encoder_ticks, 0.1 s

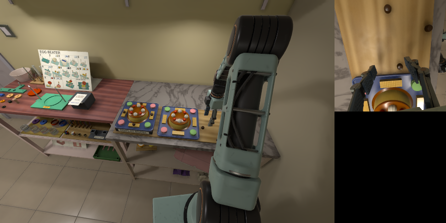R joints 17 38 -4 100 4 42 68, 504 -177 75, -1 1 -100, -100 3 1, 75. Torso joints 377. Base. Camera 0 127 694, 69 -7 -72, -10 -99 0
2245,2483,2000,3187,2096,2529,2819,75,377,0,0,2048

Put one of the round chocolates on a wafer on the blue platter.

2323,2489,2015,3165,2079,2545,2687,40,377,0,0,2048
